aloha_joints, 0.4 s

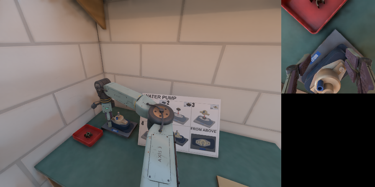R joints 20 101 -86 74 -81 97 -52, 807 179 78, 1 -1 -100, 96 28 1, 76. Torso joints 604. Base. Camera 247 -3 545, 90 -3 -44, -4 -100 0
[0.352, 1.761, -1.495, 1.285, -1.421, 1.695, -0.909, 0.63, 0.604, 0.000, 0.000, 0.000]

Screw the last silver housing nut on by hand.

[0.421, 1.758, -1.488, 1.291, -1.414, 1.702, -0.964, 0.63, 0.604, 0.000, 0.000, 0.001]
